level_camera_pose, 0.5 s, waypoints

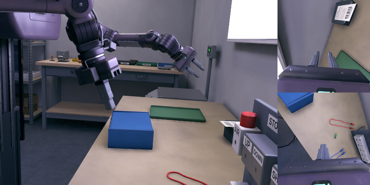R -68 183 718, 36 93 3, 84 -31 -45, 0. L 286 140 1253, 79 58 20, -56 82 -14, 30. Base. Camera 408, 1 20 98, 100 -6 0
R483546430536593503584469455000 L571535563579558520444582486030 B500500500

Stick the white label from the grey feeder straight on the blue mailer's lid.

B486484392
